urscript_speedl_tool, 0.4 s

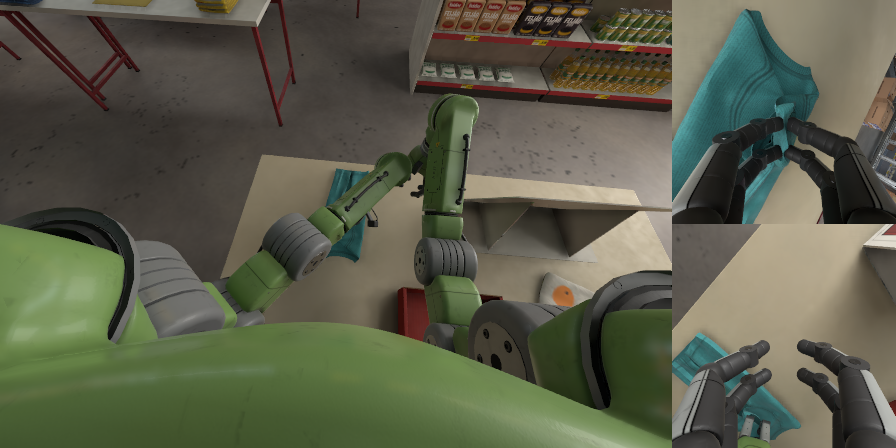R 235 584 406, -4 100 0, 69 3 -72, 30, tips 19 -23 147, 18 23 147, -18 23 146, -18 -23 147. L 6 651 305, -53 83 -20, -77 -56 -30, 1, tips 18 9 145, 18 -7 144, -18 -8 144, -18 8 145. Base. Camera 693, 0 91 42, 100 0 0

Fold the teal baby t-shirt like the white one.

speedl(in_tool([0.001, 0.000, 0.001, 0.00, 0.00, 0.00]), a=5) # right
rq_move(194) # right
set_thumb([0.000, 0.000, 0.000]) # right
set_index([0.000, 0.000, 0.000]) # right
set_middle([0.000, 0.000, 0.000]) # right
set_ring([0.000, 0.000, 0.000]) # right
speedl(in_tool([0.000, -0.009, -0.016, 0.00, 0.00, 0.00]), a=5) # left
rq_move(191) # left
set_thumb([0.001, 0.037, 0.009]) # left
set_index([0.000, -0.050, 0.014]) # left
set_middle([0.000, -0.050, 0.015]) # left
set_ring([0.000, 0.052, 0.013]) # left
set_base([0.000, 0.000, 0.000])
